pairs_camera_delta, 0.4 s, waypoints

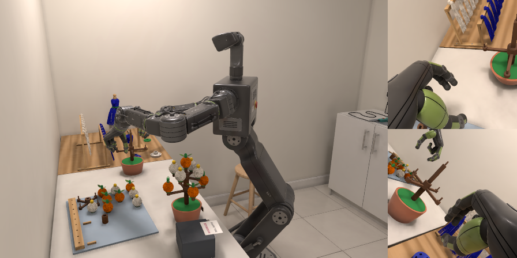R -285 35 1866, -42 88 -20, -41 -38 -83, 20, tips 15 29 124, 24 64 126, 7 65 125, -10 40 66, -22 39 60. L -338 94 1494, 14 89 44, 88 9 -46, 52, tips 15 -13 124, 24 -80 125, 6 -80 125, -10 -40 65, -22 -39 59. Base. Camera 721, -1 -96 -29

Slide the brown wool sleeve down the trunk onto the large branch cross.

R: position x=+0 y=+0 z=+0 rotation rx=-0.1 ry=+0.0 rz=+0.0 grip=-1 index index_x=+0 index_y=-1 index_z=+0 middle middle_x=+0 middle_y=+0 middle_z=+0 ring ring_x=+0 ring_y=+0 ring_z=+0 little little_x=+0 little_y=+0 little_z=+0 | L: position x=+1 y=+69 z=-132 rotation rx=-5.7 ry=-19.2 rz=-3.9 grip=+1 thumb thumb_x=+0 thumb_y=+0 thumb_z=+0 index index_x=+0 index_y=+0 index_z=+0 middle middle_x=+0 middle_y=+0 middle_z=+0 ring ring_x=+0 ring_y=+0 ring_z=+1 little little_x=+0 little_y=+0 little_z=+0
